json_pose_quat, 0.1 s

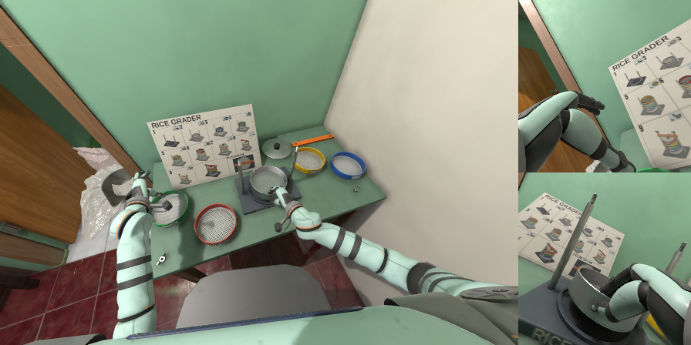R 431 -87 76, 45 43 -78, 86 3 51, 0, tips 15 33 104, 17 45 105, 7 42 104. L 471 328 156, 64 -3 -76, -68 -47 -56, 81, tips 13 10 103, 18 -89 104, 3 -90 105. Base. Head -5 49. Camera 93 -8 672, 61 -6 -79, -9 -100 0
{"right": {"position": [0.431, -0.087, 0.076], "rotation": [0.031, 0.616, 0.716, 0.328], "gripper": 0.000, "thumb": [0.015, 0.033, 0.104], "index": [0.017, 0.045, 0.105], "middle": [0.007, 0.042, 0.104]}, "left": {"position": [0.471, 0.328, 0.156], "rotation": [0.164, -0.802, 0.489, -0.302], "gripper": 0.081, "thumb": [0.013, 0.010, 0.103], "index": [0.018, -0.089, 0.104], "middle": [0.003, -0.090, 0.105]}, "base": [0.000, 0.000, 0.000], "head": [-0.095, 0.864]}

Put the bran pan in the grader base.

{"right": {"position": [0.430, -0.083, 0.072], "rotation": [0.038, 0.616, 0.720, 0.317], "thumb": [0.016, 0.059, 0.091], "index": [0.017, 0.026, 0.095], "middle": [0.004, 0.033, 0.099]}, "left": {"rotation": [0.164, -0.802, 0.489, -0.303], "middle": [0.003, -0.089, 0.105]}}
